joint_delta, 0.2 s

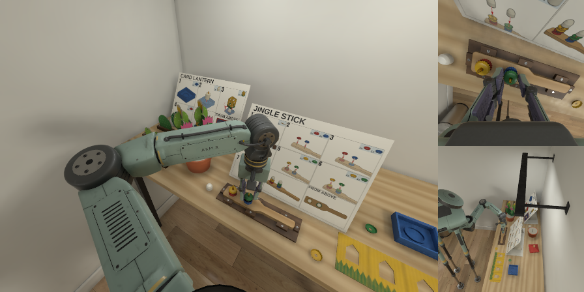R joints -49 97 79 125 -102 -94 -63, 596 -99 62, 0 0 -100, -26 -97 0, 29. Torso joints 603. Base. Camera 242 0 544, 78 0 -62, 0 -100 0

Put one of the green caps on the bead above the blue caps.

R500496505502506502500490 B500500500
